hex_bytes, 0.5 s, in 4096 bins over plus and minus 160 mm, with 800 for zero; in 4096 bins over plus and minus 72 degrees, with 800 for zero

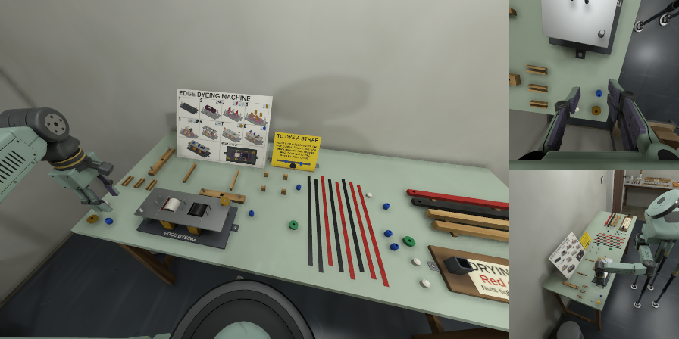R -440 433 321, 1 100 0, -3 0 -100, 46. Base. Camera 552, 0 70 72, 100 0 0

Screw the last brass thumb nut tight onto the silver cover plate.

334824A1880780645E9DE800800800
